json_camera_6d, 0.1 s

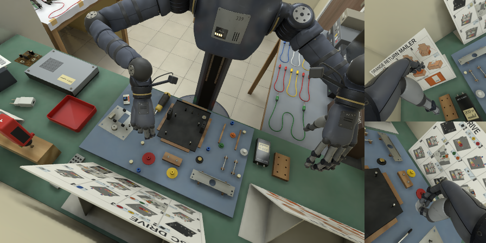R -118 37 707, -9 58 81, 13 81 -57, 5, tips 15 36 124, 24 57 124, 6 56 125, -10 42 57, -22 41 51. L 353 67 546, -10 53 84, 26 -80 54, 96, tips 15 12 123, 21 -106 124, 4 -106 125, -13 -107 122, -28 -104 102. Camera 708, 10 -53 -84
{"right": {"position": [-0.118, 0.037, 0.707], "rotation": [0.987, -0.056, 0.153, 0.134, 0.813, -0.567], "gripper": 0.005, "thumb": [0.015, 0.036, 0.124], "index": [0.024, 0.057, 0.124], "middle": [0.006, 0.056, 0.125], "ring": [-0.010, 0.042, 0.057], "little": [-0.022, 0.041, 0.051]}, "left": {"position": [0.353, 0.067, 0.546], "rotation": [-0.959, -0.276, 0.056, 0.262, -0.801, 0.539], "gripper": 0.096, "thumb": [0.015, 0.012, 0.123], "index": [0.021, -0.106, 0.124], "middle": [0.004, -0.106, 0.125], "ring": [-0.013, -0.107, 0.122], "little": [-0.028, -0.104, 0.102]}}

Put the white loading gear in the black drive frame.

{"right": {"position": [-0.075, 0.016, 0.726], "rotation": [0.987, -0.059, 0.152, 0.136, 0.815, -0.563], "gripper": 0.000, "thumb": [0.016, 0.043, 0.122], "index": [0.023, 0.055, 0.124], "middle": [0.005, 0.052, 0.123], "ring": [-0.010, 0.043, 0.056], "little": [-0.021, 0.040, 0.052]}, "left": {"position": [0.353, 0.067, 0.546], "rotation": [-0.960, -0.275, 0.056, 0.261, -0.801, 0.539], "gripper": 0.096, "thumb": [0.015, 0.012, 0.123], "index": [0.021, -0.106, 0.124], "middle": [0.004, -0.106, 0.125], "ring": [-0.013, -0.107, 0.122], "little": [-0.028, -0.104, 0.102]}}
